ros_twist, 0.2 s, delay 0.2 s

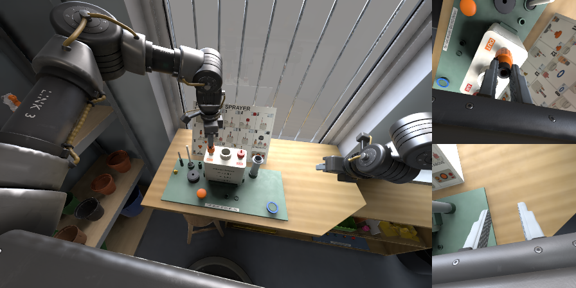R 499 -321 232, 52 0 -86, 0 -100 0, 42. L 544 111 248, 0 1 -100, 96 29 0, 19. Base. Camera 129 14 686, 67 12 -73, 18 -98 0

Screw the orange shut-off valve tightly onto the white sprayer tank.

right_twist: {linear: {x: 0.000, y: 0.000, z: 0.000}, angular: {x: 0.00, y: 0.00, z: 0.00}}
right_gripper: {position: 0.042}
left_twist: {linear: {x: 0.001, y: 0.001, z: -0.021}, angular: {x: 0.00, y: 0.00, z: 0.00}}
left_gripper: {position: 0.000}
cmd_vel: {linear: {x: 0.000, y: 0.000}, angular: {z: 0.00}}
